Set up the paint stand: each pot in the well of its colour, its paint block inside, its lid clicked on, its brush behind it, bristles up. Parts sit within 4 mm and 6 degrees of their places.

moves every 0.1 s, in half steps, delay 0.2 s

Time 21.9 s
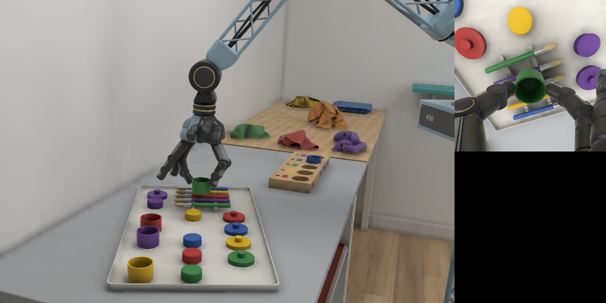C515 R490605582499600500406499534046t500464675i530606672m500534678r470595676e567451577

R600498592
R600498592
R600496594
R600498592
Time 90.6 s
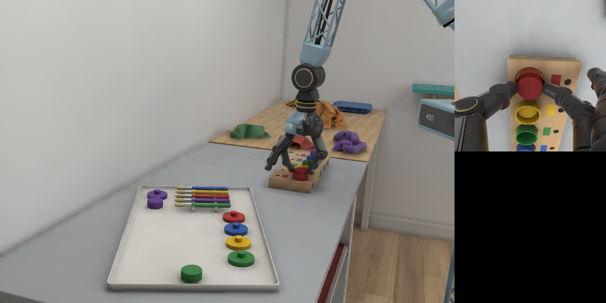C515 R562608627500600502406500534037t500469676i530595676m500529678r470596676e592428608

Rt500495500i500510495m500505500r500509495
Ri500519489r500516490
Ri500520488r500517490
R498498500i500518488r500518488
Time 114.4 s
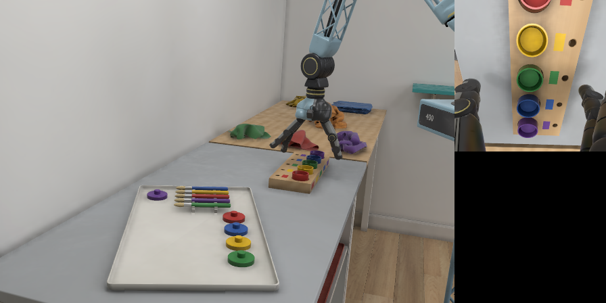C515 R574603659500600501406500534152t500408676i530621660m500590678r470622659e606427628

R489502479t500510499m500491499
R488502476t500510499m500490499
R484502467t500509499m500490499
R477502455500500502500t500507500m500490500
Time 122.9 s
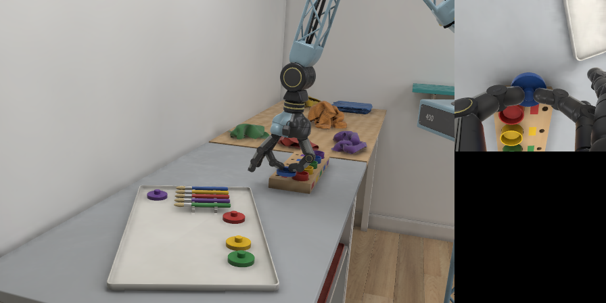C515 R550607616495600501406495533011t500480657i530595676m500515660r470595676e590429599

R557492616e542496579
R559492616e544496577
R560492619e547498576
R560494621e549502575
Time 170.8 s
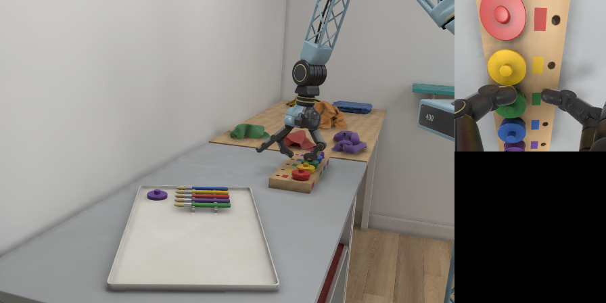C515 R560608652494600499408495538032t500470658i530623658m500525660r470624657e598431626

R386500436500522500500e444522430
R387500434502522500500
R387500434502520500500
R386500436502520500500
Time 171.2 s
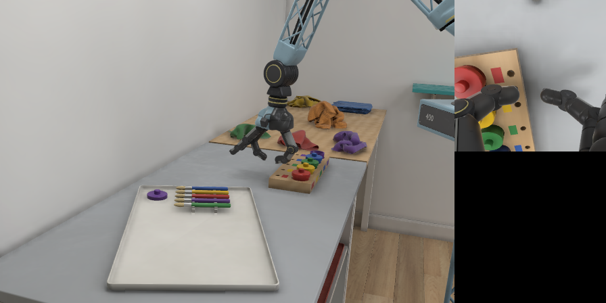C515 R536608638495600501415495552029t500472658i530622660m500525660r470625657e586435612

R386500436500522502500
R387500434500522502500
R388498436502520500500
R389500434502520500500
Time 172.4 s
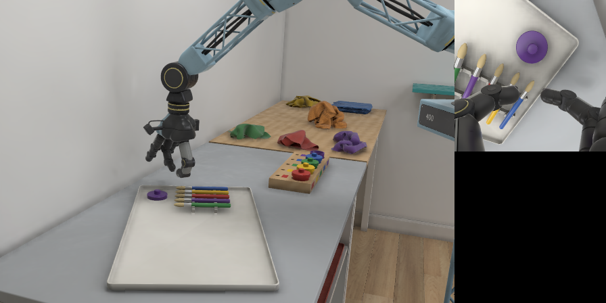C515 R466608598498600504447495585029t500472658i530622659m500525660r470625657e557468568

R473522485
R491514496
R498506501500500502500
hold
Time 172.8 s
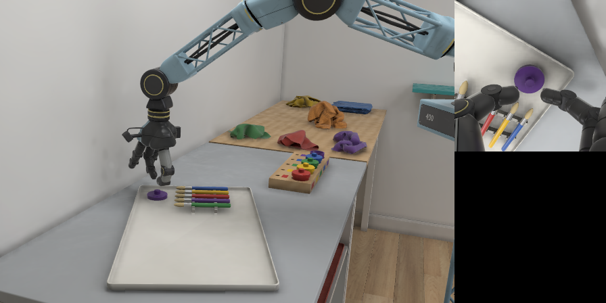C515 R456613592498600504449495586029t500472658i530622659m500525660r470625657e552481566

R502500500
R502500500
R500512500
R500524502
R500534502
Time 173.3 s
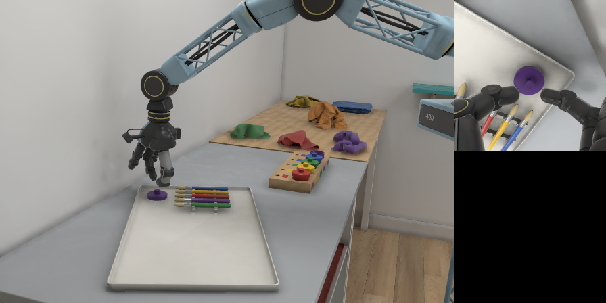C515 R455613592497600504449495586029t500472658i530622659m500525660r470625657e552482566

R500532500t500501500i500503497m500498500
R500526500t500505500m500495500
R500518500t500508500m500492500
Rt500511500i500503497m500490500
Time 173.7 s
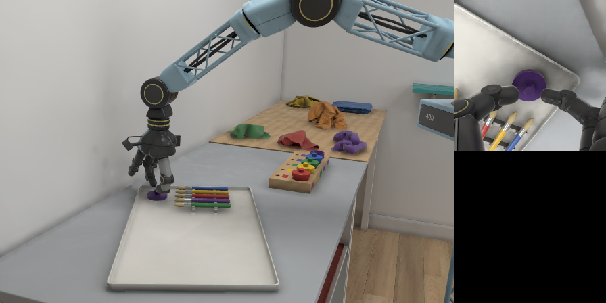C515 R455618592497600504449495586029t500472658i530622659m500525660r470625657e551486567

Rm500495500
Rt500502500m500500499
Rt500497499m500497498r500499501
Rt500498498i500501499m500493497r500495504
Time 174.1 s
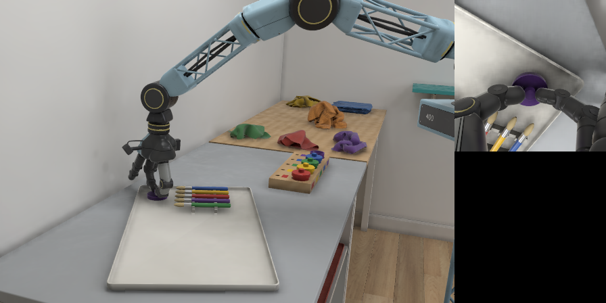C515 R455621592497600504449495586013t500481659i530621660m500517661r470625657e550487567

Rt500501498i500496503m500491496r500493506
Ri500493505m500493497r500492506
Rt500505498i500493505m500493497r500492506
Ri500496503r500492506
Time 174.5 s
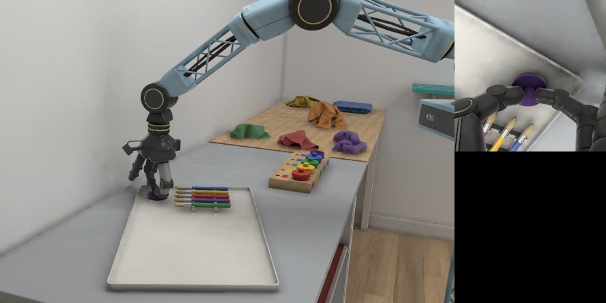C515 R455621592497600504449495586012t500479657i530618663m500515659r470621660e550487567

Rr500492505
Ri500501499r500492505
R500494500t500503499m500495498r500492505
R501486502t500501500i500502498m500497500r500493504
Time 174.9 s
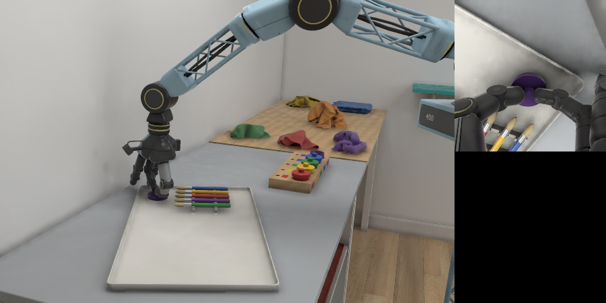C515 R455621592497600504449495586011t500480657i530608670m500515659r470611667e550487567

R505474505i500506496m500497499r500496502
R515466512i500509494r500501500
R542462531500498500500t500502499i500509494r500503498
R569466553500496500500
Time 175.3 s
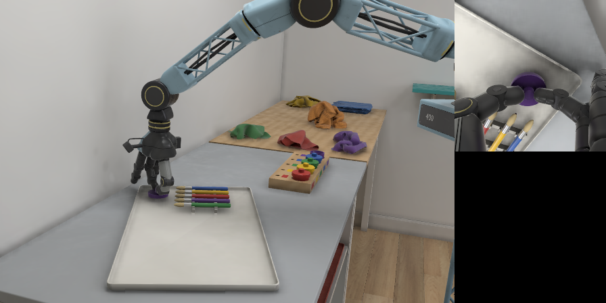C515 R456619593497600504449495586012t500479658i530605672m500515660r470602672e551485567

R589472570500490500500m500496498r500502499
R601482580500486498500m500495498r500501500
R605488583500484498500t500503498i500498501m500495497r500497502
R605490581500482498500i500497502m500494497r500493504
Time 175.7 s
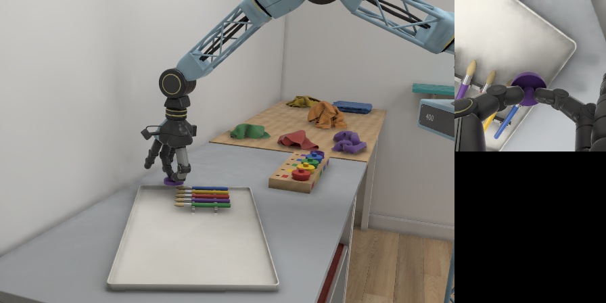C515 R469612603496600504446494584012t500479658i530614666m500515660r470605671e556470571

R607490581500482498500t500504498i500496502m500493496
R607492581500482498500i500494504r500494503
R605492583500482498500i500493504r500495502
R605492583500482498500t500505498i500493504m500492496r500496502
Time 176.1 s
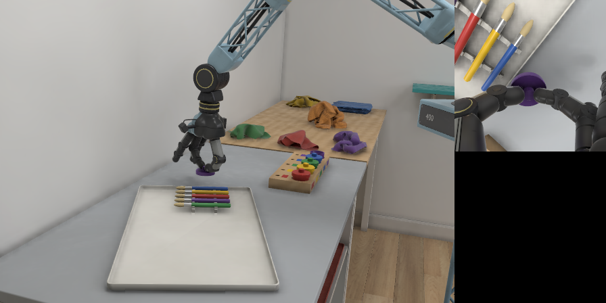C515 R488610618496600504437494577012t500480657i530611668m500515660r470602673e564455583

R605490583500482498500m500492497r500497501
R605490581499482498500i500495502
R605492581499484498500i500495502
R605492581500484498500i500495502
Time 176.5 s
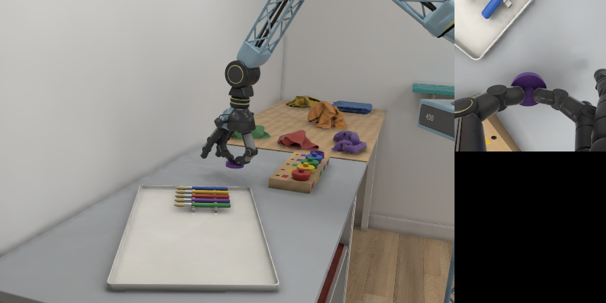C515 R510608635495600504427494568011t500480657i530603673m500514660r470596676e574445599

R605492581500482498500i500495502
R607492581500482498500
R607492583500482500500
R607492581500482498500
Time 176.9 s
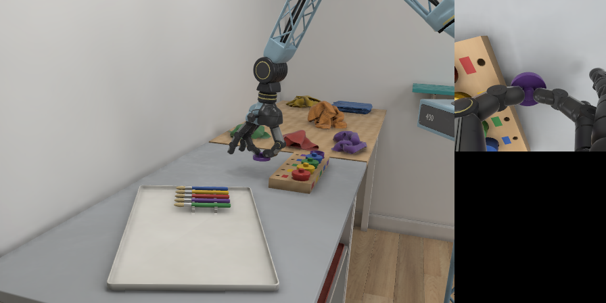C515 R535606654495600503418494556011t500480658i530597675m500514660r470594676e585438615

R605490581499482498500
R605492581499484498500
R607492581500484500500
R603496580500484500500
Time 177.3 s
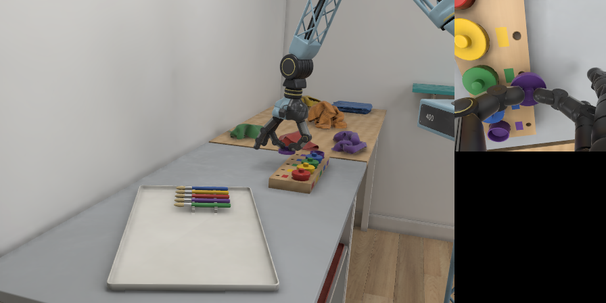C515 R557604671495600503411495544011t500480658i530595676m500514660r470594676e599433631

R594504569500490500500
R576514559500494498500
R548520537
R522520518
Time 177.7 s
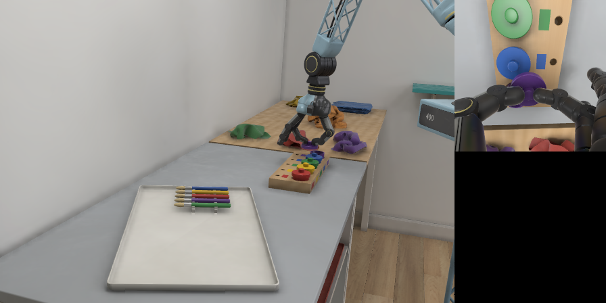C515 R578604687495600502406494534011t500480658i530595676m500514660r470595676e615431646

R507514506
Rt500503499m500495497
Rt500502500i500504498m500496498r500504498
Ri500507497r500507497
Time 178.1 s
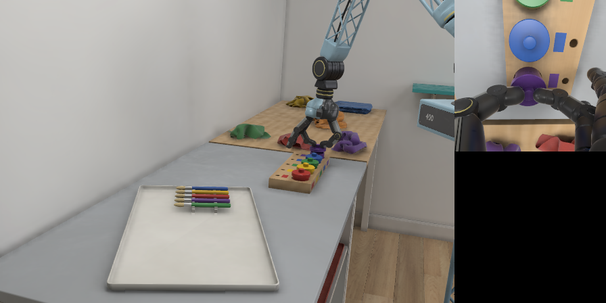C515 R585608693495600502406495533011t500480658i530594676m500514660r470594676e618434651

Rt500502499i500509496r500509496
Ri500508496r500508496
hold
hold
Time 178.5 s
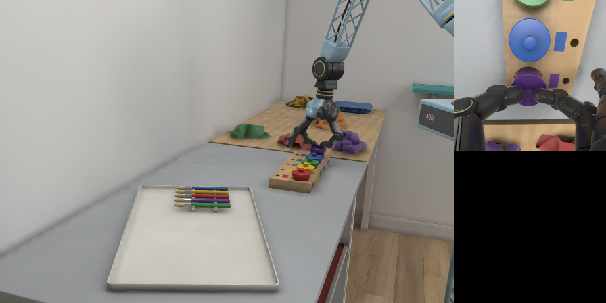C515 R585608693496600502406495534012t500479658i530599674m500514660r470599674e618434651

R502502499501500511500
R505506497504500517500i500502499r500502499
R508508500505500514500
R502508499i500501500r500501500
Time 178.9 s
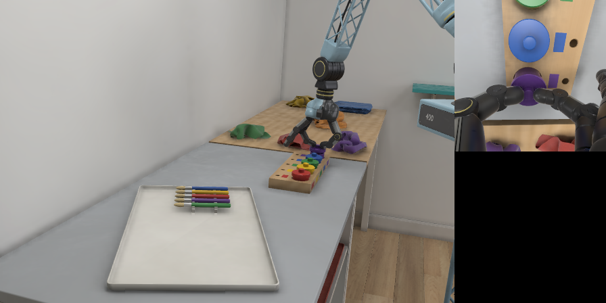C515 R585608692493600502406493534012t500479658i530605671m500514660r470605671e620434652

R496506499r500499500
R496504501r500499500
R496506501497500495500i500501499
R496508501495500488500r500501499
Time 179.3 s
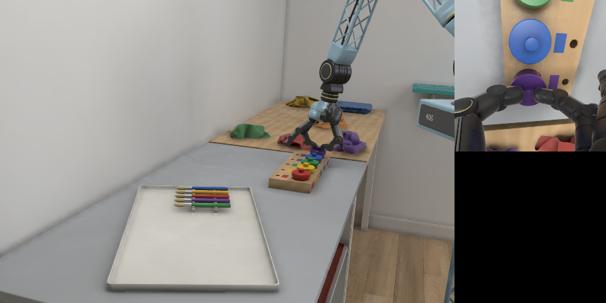C515 R585610692487599504407487533012t500479658i530607670m500514660r470607670e624434656

R496508501497500489500
R498506500498500491500i500499500
R502504500
Rt500503499i500497501r500498501
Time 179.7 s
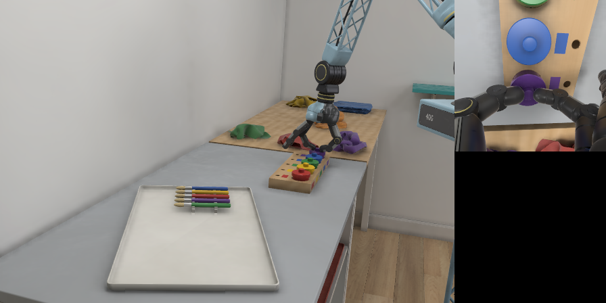C515 R585611693493600502406493534012t500479658i530608670m500514660r470606670e619436654

Ri500496503m500494497r500496503
Rt500504499i500494504r500495503
R500504498t500505498i500493504m500492496r500494504
R500508498497500495500r500493504
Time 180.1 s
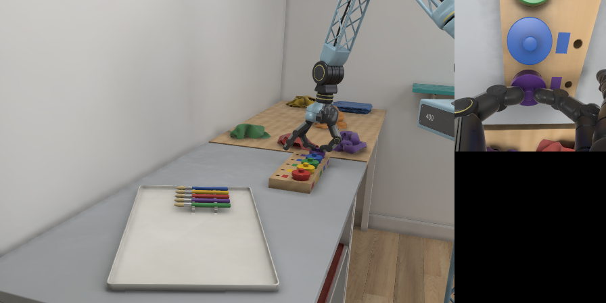C515 R585611693495600502406495534012t500480658i530605671m500515660r470605671e617436654

R498510500496500491500i500496502r500494503e464514489
R498514500498500491500t500504499i500496502
R498518500499500496500
R500522500
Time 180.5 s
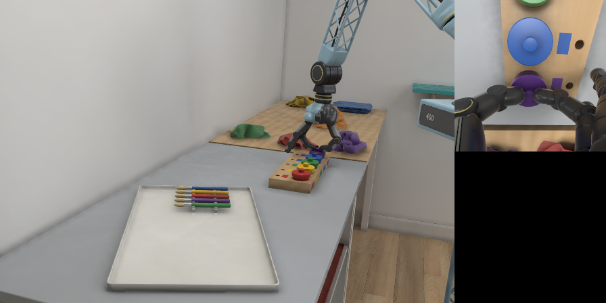C515 R585612693498600500406498534011t500480657i530598675m500514659r470598675e614437652

R500526500
R500524500i500499500r500499500
hold
hold
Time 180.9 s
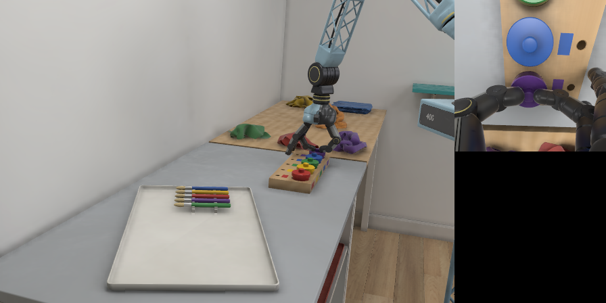C515 R585613692500600500406500534011t500480656i530595676m500514658r470596676e611439652

R500512500500500502500
R502504500501500504500
R502496500502500507500
R502490500502500509500
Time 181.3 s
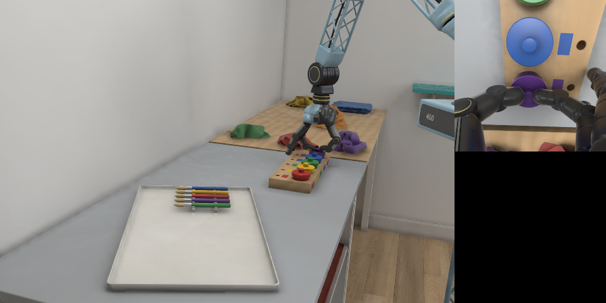C515 R585612692500600500406500534011t500480656i530594676m500514658r470595676e611438651

R502492500502500507500
Rt500503498m500494497
Rt500502499i500504498m500496499r500504499
R500498500i500508496r500507497
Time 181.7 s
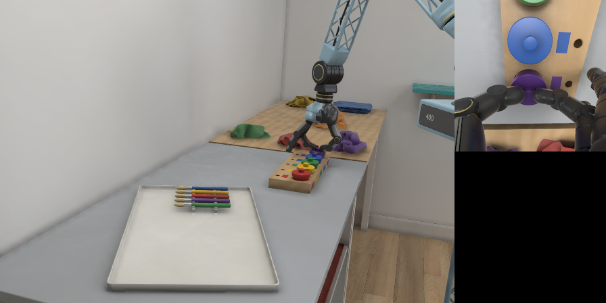C515 R585611693495600502406495534011t500480658i530594676m500514660r470595676e616436652

Ri500509496r500508496
Ri500508496r500507496
hold
hold
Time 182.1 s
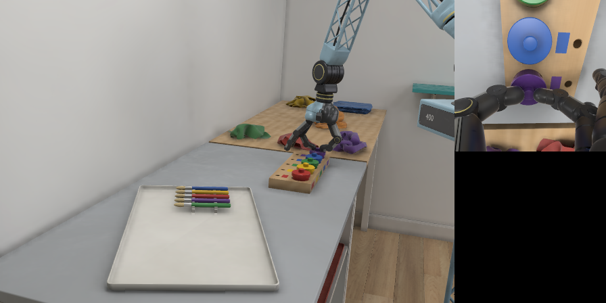C515 R585611693495600502406495534012t500479658i530603672m500515660r470602673e616436652

R500504500i500502499r500502499
R500508500t500502499m500497498
Rt500501500i500499500m500499500r500499500
R500502500t500499500m500501500
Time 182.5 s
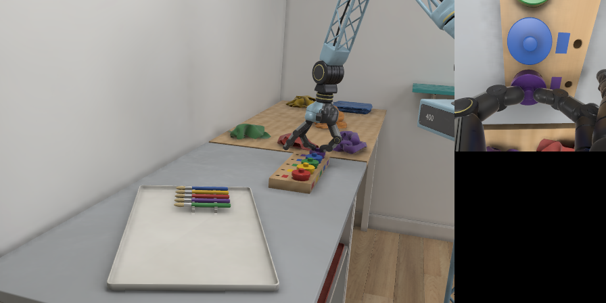C515 R585611693495600502406495534012t500479658i530606670m500515660r470606671e616436653

hold
Rt500498500m500501500
Rm500501500
Rt500496500m500504500
Rt500492501i500507496m500509500r500507496
Rt500491501i500511493m500508500r500513492
Ri500512492m500505500r500515490
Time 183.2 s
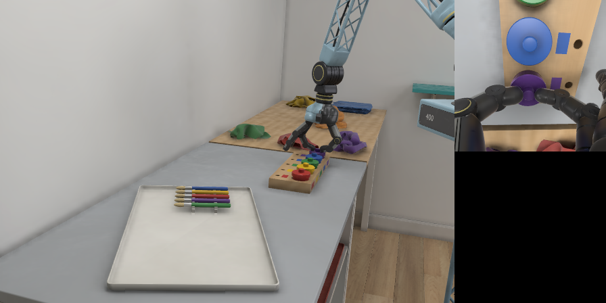C515 R585612693495600502406495534016t500477658i530605671m500517660r470604671e616437653

Rt500494501i500511492r500512491
R500494498t500496501i500509493r500508494
R500476498i500507495r500505496
R500458500t500501501
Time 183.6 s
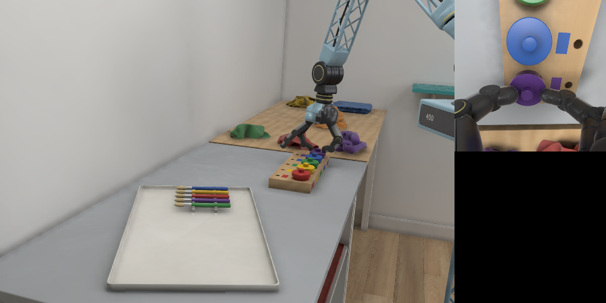C515 R585612693495600502406495534030t500471657i530616664m500524660r470618663e616437653

R500452500t500504500
R500460500t500505500r500502498
R500478500
R500492500
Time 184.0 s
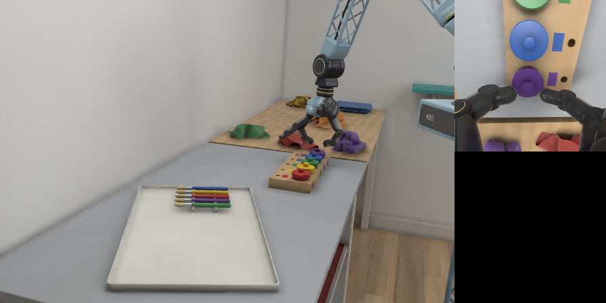C515 R585605692495600502406495534032t500469658i530624657m500524660r470622659e618432649

hold
Rt500501500
Rt500500501m500501501
Rt500491509m500510509
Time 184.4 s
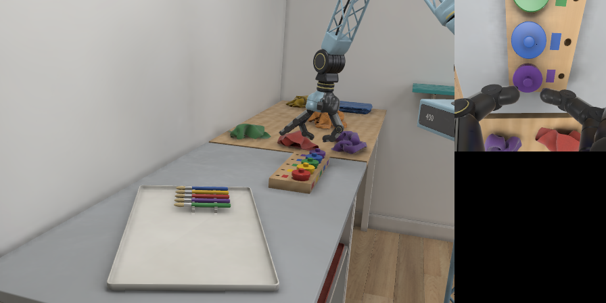C515 R585602692495600502406495534028t500473658i530624657m500524660r470622660e619430647

Rt500471519m500533519
Rt500450518m500550517
Rt500449509m500552507
hold
Rt500480497m500517497
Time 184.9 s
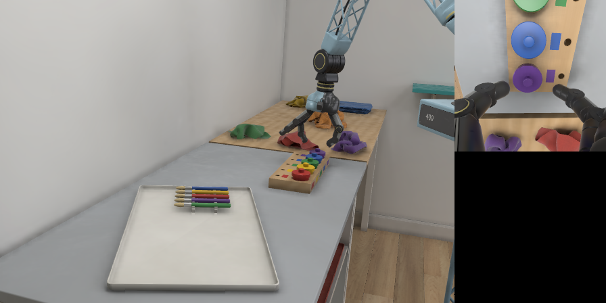C515 R585602692495600502406495534085t500447677i530624657m500556679r470622659e619430647

Rt500489497
hold
R499500498t500500499m500497500
R494496492t500505500m500493500
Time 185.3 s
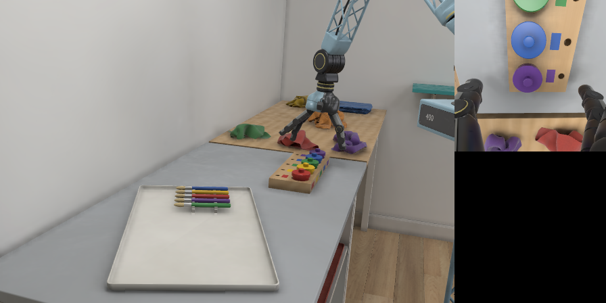C515 R585602692495600502406495534152t500410677i530624657m500590678r470622659e619430647

R489492487t500509500m500491500
R486490482500498500500t500510500m500490500
R483492479498496500500t500510500m500490500
R475496469496492501500t500508500m500490500
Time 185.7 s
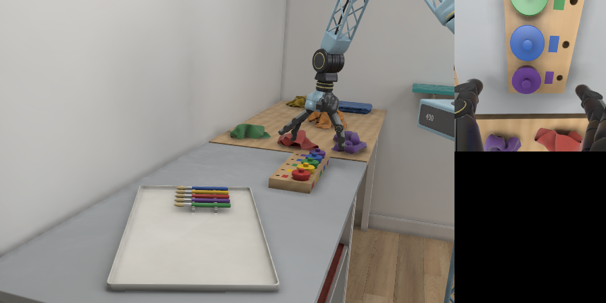C515 R584601691495600502406495534146t500414676i530624657m500583678r470622659e619429646

R467498459496488501500t500507499m500490499
R465500452496486501500t500506499m500489499
R462500449496482501500t500506499m500489500
R460502448494478500500t500507500m500489501
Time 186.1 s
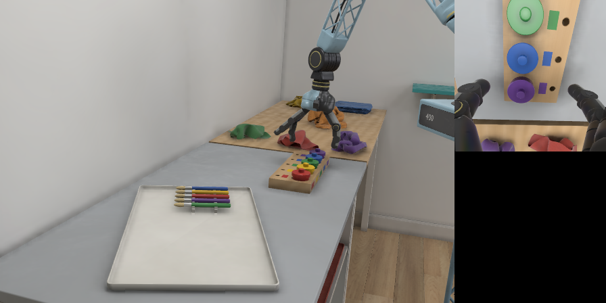C515 R579600685495600500404495529122t500424677i530624657m500570678r470622659e617428643

R458502448492474500500t500508500m500489501
R456504445489472501500t500509500m500489500
R456504447489472501500t500509500m500489500
R456504447490472499500t500509500m500489500
